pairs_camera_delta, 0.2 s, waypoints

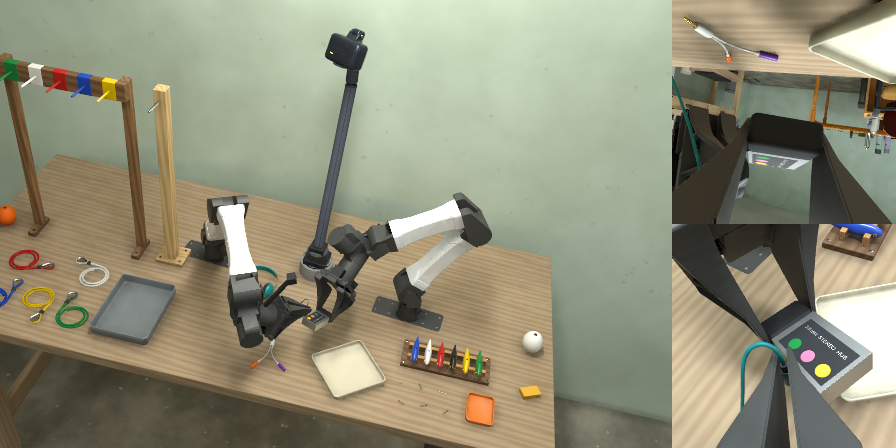R -75 219 1882, 74 26 62, 41 56 -72, 6. L -27 236 1921, -55 81 -21, 79 43 -44, 43. Camera 1502, 9 -77 -63

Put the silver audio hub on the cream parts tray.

R: position x=+0 y=-1 z=+0 rotation rx=+0.2 ry=+0.0 rz=+0.0 grip=+15 | L: position x=+1 y=+1 z=-1 rotation rx=-0.2 ry=-0.3 rz=-0.3 grip=-10
